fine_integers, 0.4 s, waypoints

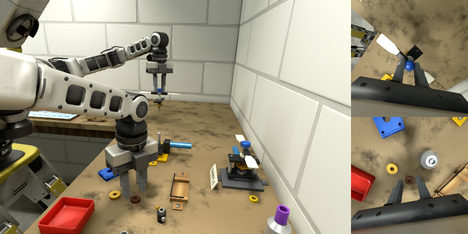R 439 -140 881, 0 0 -100, 73 68 0, 34. L 434 349 1030, 0 0 -100, 90 44 0, 23. Base. Camera 553 -536 1210, -5 94 -33, 100 6 3
43867,-14004,88118,12590,28749,-46,3365,43385,34944,103003,16556,26685,-52,2346,0,0,0

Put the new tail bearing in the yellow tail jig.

43858,-15622,96481,13051,28626,-11,3365,43346,34942,103082,16558,26683,-53,0,0,0,0
